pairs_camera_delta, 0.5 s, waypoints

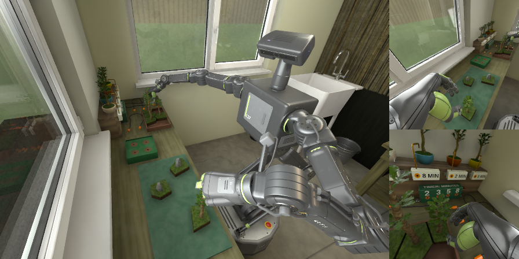R -346 -200 1347, -16 97 20, -95 -20 22, 27, tips 15 26 124, 24 68 125, 6 68 125, -10 40 65, -21 39 59. L 59 162 493, 1 45 89, 99 13 -8, 27, tips 15 -26 124, 24 -67 125, 6 -68 125, -10 -40 66, -21 -39 60. Base. Camera 707, 3 -82 -58

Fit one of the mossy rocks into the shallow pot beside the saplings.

R: position x=+8 y=-23 z=-4 grip=+20 thumb thumb_x=+0 thumb_y=-10 thumb_z=+0 index index_x=+0 index_y=+10 index_z=+0 middle middle_x=+0 middle_y=+10 middle_z=+0 ring ring_x=+0 ring_y=+0 ring_z=+0 little little_x=+0 little_y=+0 little_z=+0 | L: position x=+0 y=+0 z=+0 grip=+1 thumb thumb_x=+1 thumb_y=+0 thumb_z=+0 index index_x=+0 index_y=-1 index_z=+0 middle middle_x=+0 middle_y=+0 middle_z=+0 ring ring_x=+0 ring_y=+0 ring_z=-1 little little_x=+0 little_y=+0 little_z=+0 | base forward=+0 left=+0 turn_left=+0.0
